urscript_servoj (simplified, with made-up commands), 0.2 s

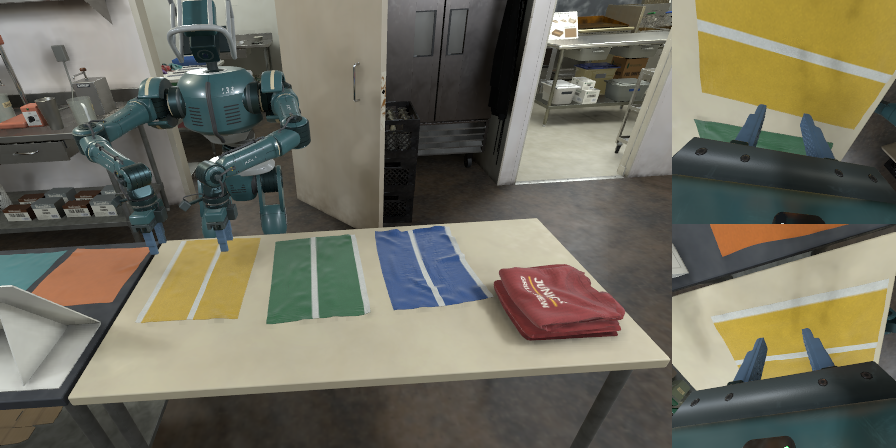R joints 85 20 -94 68 85 -81 -42, 574 -107 925, 6 0 -100, -100 0 -6, 50. L joints 83 17 -90 65 83 -83 -41, 571 87 920, 5 0 -100, -100 1 -5, 49. Torso joints 419. Base. Camera 1471 401 1524, -85 0 -53, 3 100 -5
right: servoj([1.4900, 0.3469, -1.6379, 1.1818, 1.4911, -1.4128, -0.7246])
right: rq_move(139)
left: servoj([1.4457, 0.2908, -1.5780, 1.1413, 1.4418, -1.4551, -0.7196])
left: rq_move(141)
set_torso([0.419])
set_base([0.000, 0.000, 0.0000])

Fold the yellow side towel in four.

right: servoj([1.4779, 0.3465, -1.6410, 1.1813, 1.4832, -1.4020, -0.7232])
left: servoj([1.4354, 0.2911, -1.5804, 1.1370, 1.4357, -1.4457, -0.7232])
